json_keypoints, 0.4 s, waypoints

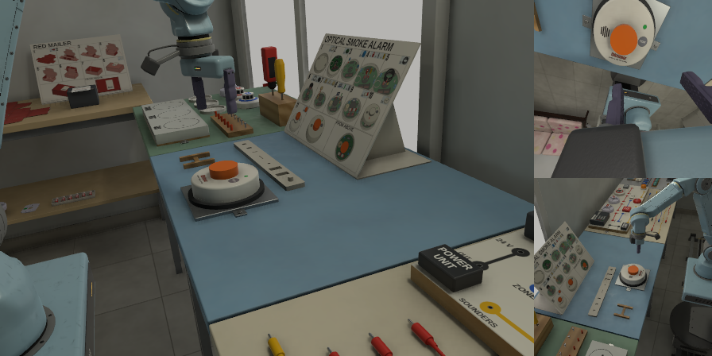R 453 217 203, 0 0 -100, 49 -87 0, 72. Base. Camera 301 -621 384, 28 88 -38, 94 -34 -9
{"arm": {"points": [453.7, 216.5, 323.1, 431.0, 256.5, 203.2, 476.0, 176.7, 203.0]}, "base": [0.0, 0.0, 0.000]}

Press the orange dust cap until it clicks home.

{"done": true}
